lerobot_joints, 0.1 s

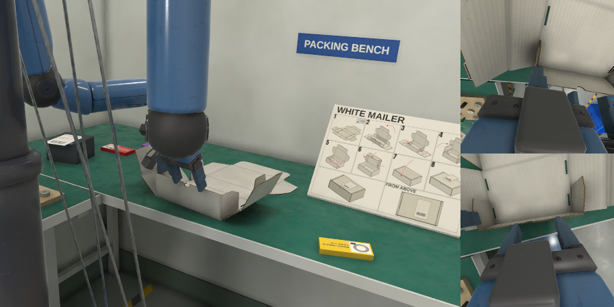R joints -45 -11 99 -19 -71 49, 376 -17 90, 43 -1 -90, -1 -100 0, 72. L joints -16 0 91 0 -92 16, 419 116 84, 0 0 -100, -1 -100 0, 0. Torso joints 835. Base. Camera -429 -645 502, 81 51 -31, 55 -83 6
{"right_j1.pos": -44.9, "right_j2.pos": -10.9, "right_j3.pos": 99.5, "right_j4.pos": -18.9, "right_j5.pos": -71.2, "right_j6.pos": 49.0, "right_grip.pos": 77, "left_j1.pos": -16.3, "left_j2.pos": 0.1, "left_j3.pos": 91.2, "left_j4.pos": 0.0, "left_j5.pos": -91.6, "left_j6.pos": 15.8, "left_grip.pos": 0, "t1.pos": 834.9, "forward.pos": 0.0, "left.pos": 0.0, "turn_left.pos": 0.0}

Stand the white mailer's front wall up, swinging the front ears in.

{"right_j1.pos": -46.6, "right_j2.pos": -11.8, "right_j3.pos": 97.4, "right_j4.pos": -23.3, "right_j5.pos": -66.2, "right_j6.pos": 53.2, "right_grip.pos": 77, "left_j1.pos": -16.2, "left_j2.pos": 0.0, "left_j3.pos": 90.2, "left_j4.pos": 0.0, "left_j5.pos": -90.5, "left_j6.pos": 15.7, "left_grip.pos": 1, "t1.pos": 834.5, "forward.pos": 0.2, "left.pos": 0.0, "turn_left.pos": 0.0}
